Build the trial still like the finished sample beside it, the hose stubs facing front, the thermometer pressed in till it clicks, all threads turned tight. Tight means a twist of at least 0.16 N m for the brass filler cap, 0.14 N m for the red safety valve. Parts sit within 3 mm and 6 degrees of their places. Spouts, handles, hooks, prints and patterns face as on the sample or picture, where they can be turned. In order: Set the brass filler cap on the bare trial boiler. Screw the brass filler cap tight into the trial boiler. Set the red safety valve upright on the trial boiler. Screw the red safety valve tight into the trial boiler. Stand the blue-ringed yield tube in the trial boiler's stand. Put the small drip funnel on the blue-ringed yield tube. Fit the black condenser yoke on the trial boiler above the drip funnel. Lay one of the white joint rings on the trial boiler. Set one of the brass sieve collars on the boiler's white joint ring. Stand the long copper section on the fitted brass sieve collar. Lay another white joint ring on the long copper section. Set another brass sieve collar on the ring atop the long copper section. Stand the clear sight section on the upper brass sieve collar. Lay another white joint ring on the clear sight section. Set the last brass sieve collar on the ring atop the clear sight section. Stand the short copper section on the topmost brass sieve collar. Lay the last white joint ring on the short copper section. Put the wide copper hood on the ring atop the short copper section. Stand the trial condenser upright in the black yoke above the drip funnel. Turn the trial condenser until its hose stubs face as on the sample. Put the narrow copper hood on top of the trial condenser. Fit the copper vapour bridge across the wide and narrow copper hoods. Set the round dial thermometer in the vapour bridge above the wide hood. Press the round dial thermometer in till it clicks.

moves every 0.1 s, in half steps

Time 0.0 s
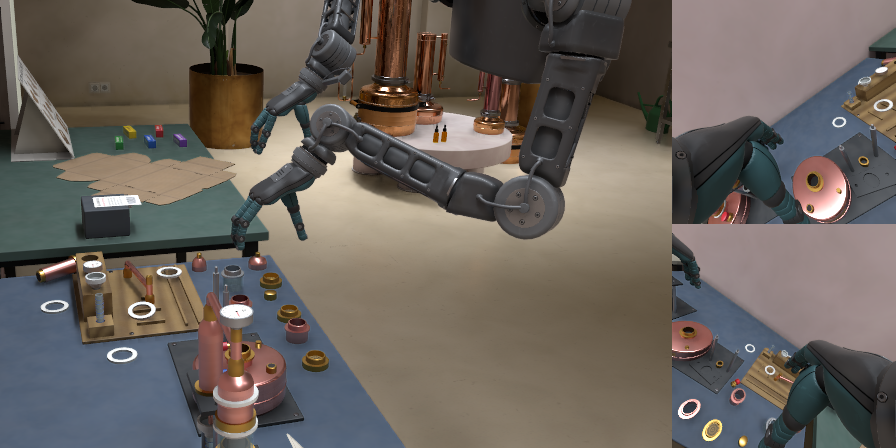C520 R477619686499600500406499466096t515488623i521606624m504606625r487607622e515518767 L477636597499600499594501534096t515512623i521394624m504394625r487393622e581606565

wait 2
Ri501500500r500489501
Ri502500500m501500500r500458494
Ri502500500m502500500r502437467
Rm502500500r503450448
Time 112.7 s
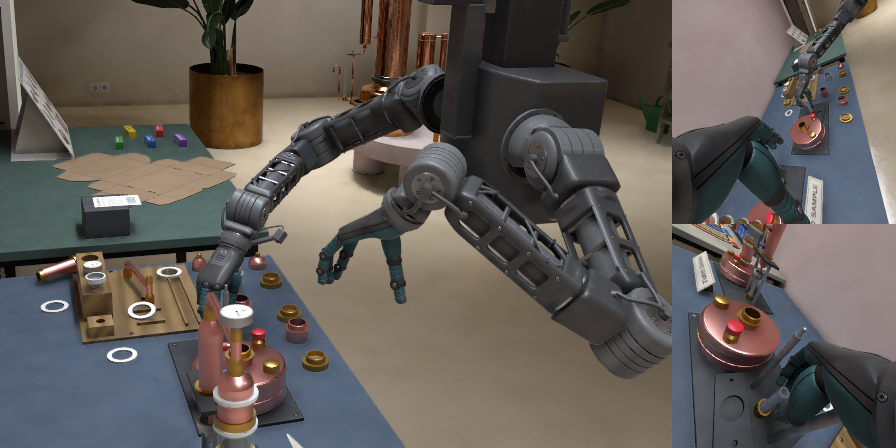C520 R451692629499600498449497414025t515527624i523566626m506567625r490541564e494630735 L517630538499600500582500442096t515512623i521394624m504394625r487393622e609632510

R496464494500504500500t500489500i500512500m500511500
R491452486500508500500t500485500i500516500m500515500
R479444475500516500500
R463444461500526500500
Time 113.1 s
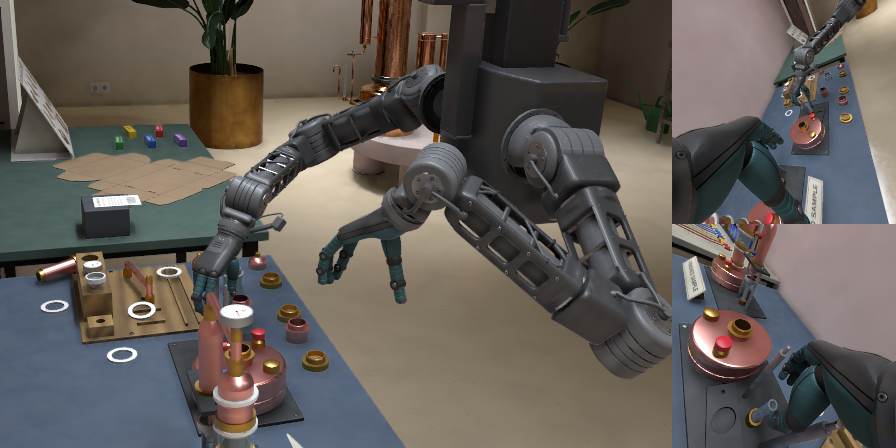C520 R449684627498600498444497417052t515514624i523580626m506580625r490540566e492629733 L517630538499600500582500442096t515512623i521394624m504394625r487393622e609632510

R441448462502534500500
R421460477502538498500
R406472503502536498500
R399484530500534500500
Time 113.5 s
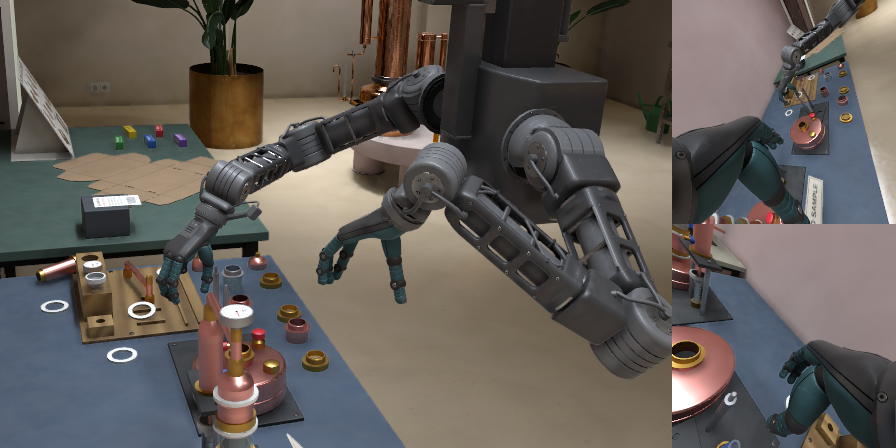C520 R434675622500600499425499433055t515512624i523582626m506582625r490540566e487629723 L517630537499600499582500442096t515512623i521394624m504394625r487393622e609632510

R400494548500530502500
R402502560500526500500e492484500
R406508565502522500500e492482502
R411510571502520500500
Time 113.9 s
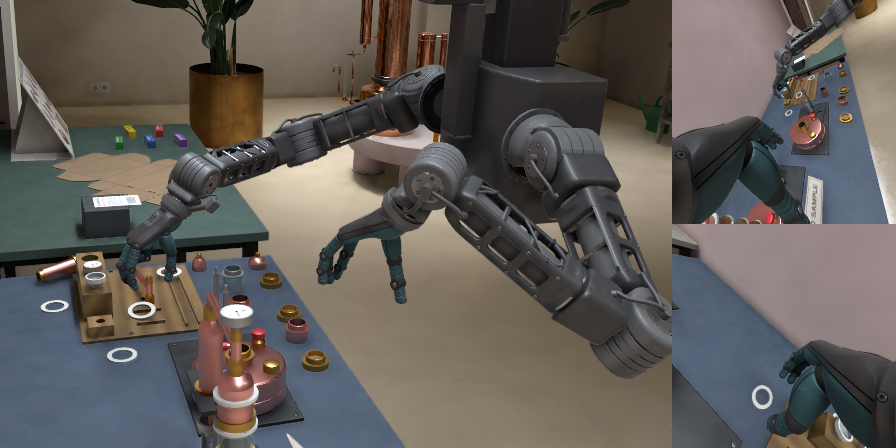C520 R414675633500600500414500449055t515512624i523582626m506582625r490540566e485626722 L517630538499600500582500442096t515512623i521394624m504394625r487393622e609632510

R415512573500518502500
R417516577500518502500
R417518577500516500500
R417518579502514500500
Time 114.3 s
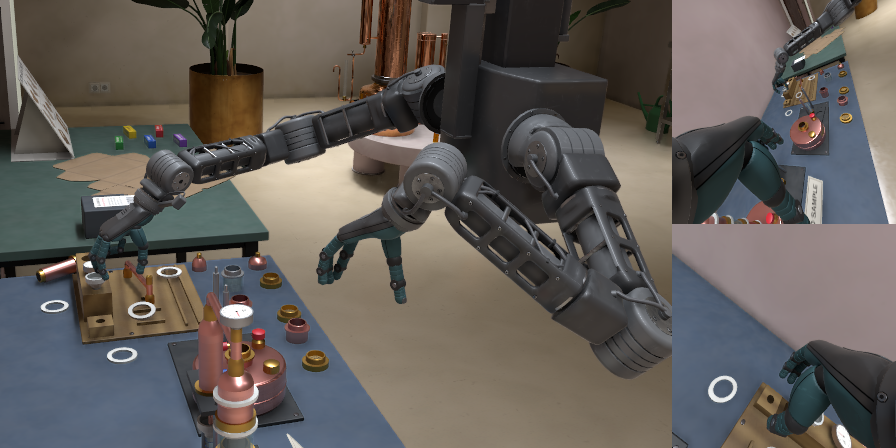C520 R399677647500600500409499459055t515512624i523582626m506582625r490540566e485625722 L517630538499600500582500442096t515512623i521394624m504394625r487393622e609632510

R421518575500510500500
R431518571500508502500
R446518558500508502500
R463510539
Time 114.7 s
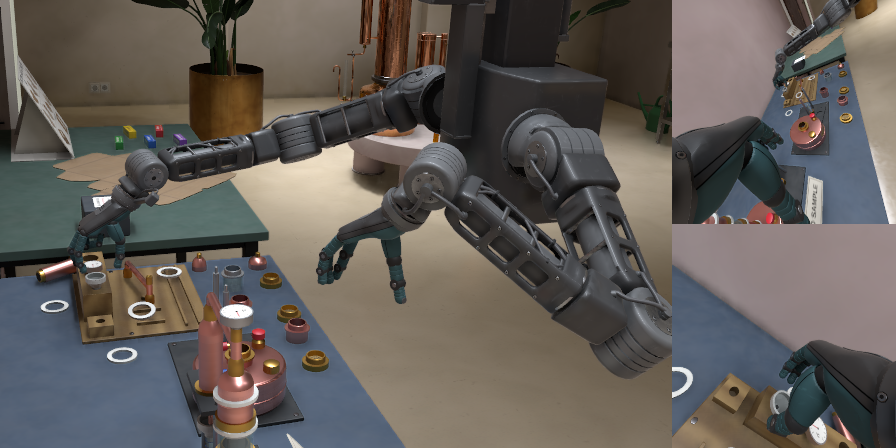C520 R382682664500600500406500466055t515512624i523582626m506582625r490540566e483624718 L517630538499600500582500442096t515512623i521394624m504394625r487393622e609632510

R479506521
hold
hold
hold
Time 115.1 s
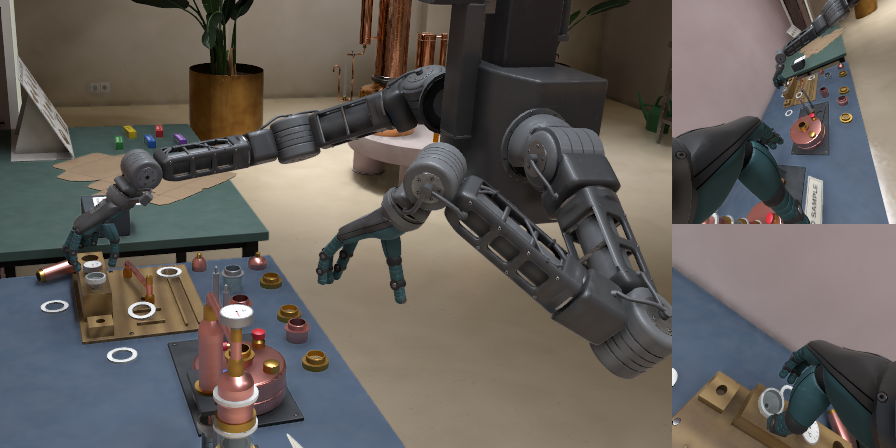C520 R380682666499600500406499467055t515512624i523582626m506582625r490540566e482623717 L517630538499600500582500442096t515512623i521394624m504394625r487393622e609632510

R500506500
R500514500
R502526500
R502532500t500502500
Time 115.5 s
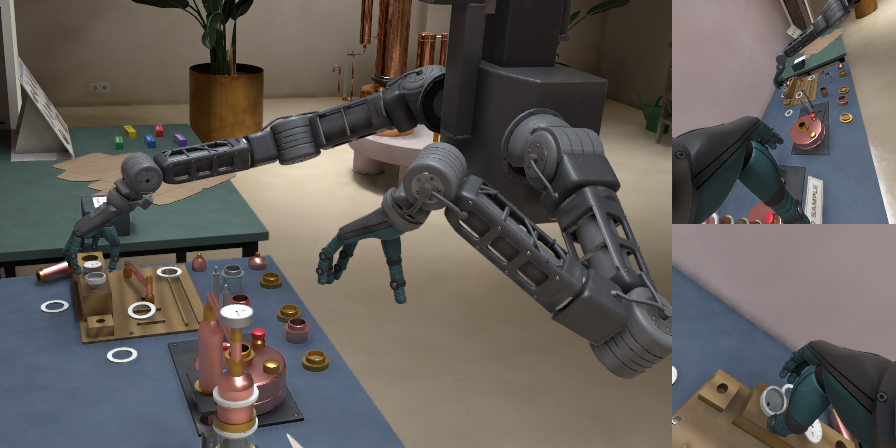C520 R380685666499600500406499467055t515512624i523582626m506582625r490540566e482624716 L517630538499600500582500442096t515512623i521394624m504394625r487393622e609632510

R502530500t501507500i500498500m500497500
R500520498502500500500t500502500i500497500
R500510500t501507500m500497500
Rt500498500m501500500
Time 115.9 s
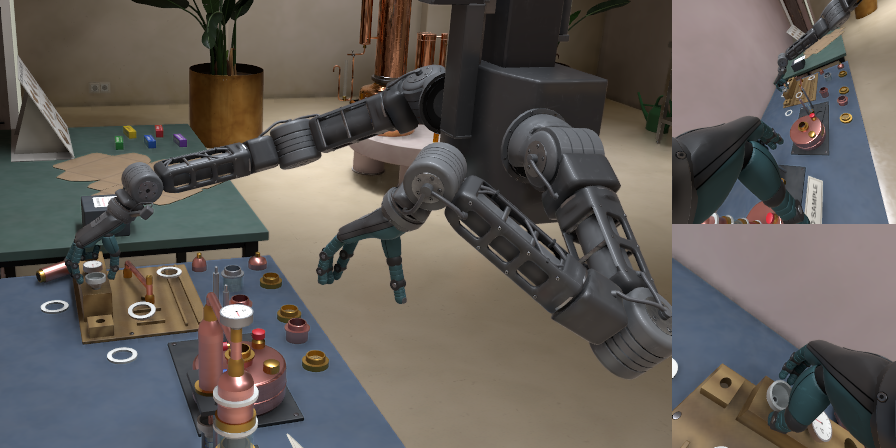C520 R380690666499600501406500467048t515517624i523580626m506579625r490540566e483626714 L517630538499600500582500442096t515512623i521394624m504394625r487393622e609632510

R500500500t500498500
Rt500504500i500495500m500495500
Rt500505500
Ri500495500m500495500
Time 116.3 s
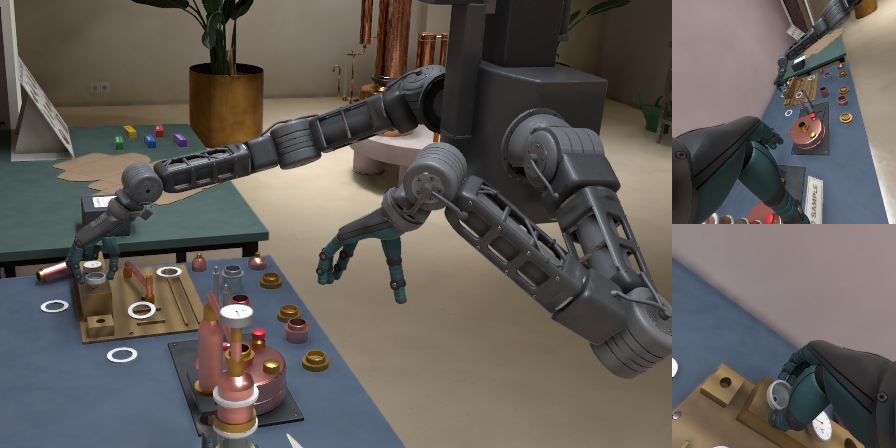C520 R380690666499600501406500467041t515519625i523576626m506575625r490540566e483626714 L517630538499600500582500442096t515512623i521394624m504394625r487393622e609632510

R500500500t500504500i500494500m500495500
Rt500504500i500494500m500495500
Rt500501500i500499500m500499500
Rt500508498i500497499m500498499r500500499
